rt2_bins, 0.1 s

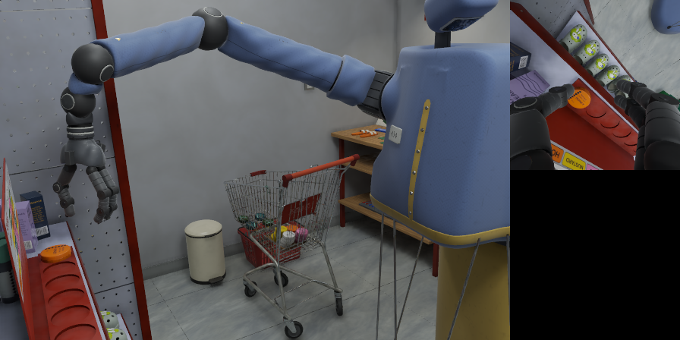R 970 -135 1202, 9 5 -99, -78 62 -4, 72, tips 0 -48 177, 15 47 178, -15 47 178. Base. Camera 900 1010 1589, -29 -91 -28, -95 32 -6

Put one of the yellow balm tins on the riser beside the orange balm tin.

0 112 113 126 129 128 128 133 128 128 128 128 128 128 128 128 128 128 128 128
